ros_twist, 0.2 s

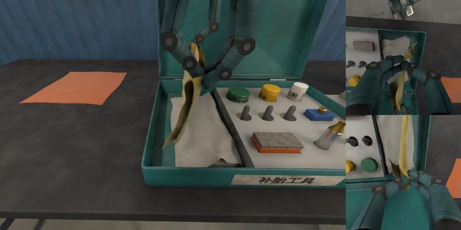R 483 -233 162, 2 3 -100, 44 90 4, 0, tips 0 4 141, 12 16 144, -12 18 145. L 336 -149 162, 1 3 -100, 44 90 3, 0, tips 0 3 140, 12 -7 144, -12 -7 144. Base. Head -26 37. Camera 187 -37 234, 72 -35 -61, -43 -90 0

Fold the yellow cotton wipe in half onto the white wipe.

right_twist: {linear: {x: -0.037, y: -0.079, z: 0.047}, angular: {x: -0.10, y: 0.05, z: 0.00}}
right_gripper: {position: 0.000}
right_thumb: {thumb_x: 0.000, thumb_y: 0.000, thumb_z: 0.000}
right_index: {index_x: 0.000, index_y: 0.000, index_z: 0.000}
right_middle: {middle_x: 0.000, middle_y: 0.000, middle_z: 0.000}
left_twist: {linear: {x: -0.037, y: -0.075, z: 0.048}, angular: {x: -0.07, y: 0.04, z: -0.01}}
left_gripper: {position: 0.000}
left_thumb: {thumb_x: 0.000, thumb_y: 0.000, thumb_z: 0.000}
left_index: {index_x: 0.000, index_y: 0.000, index_z: 0.000}
left_middle: {middle_x: 0.000, middle_y: 0.000, middle_z: 0.000}
cmd_vel: {linear: {x: 0.000, y: 0.000}, angular: {z: 0.00}}
head: {pan: 0.00, tilt: 0.00}
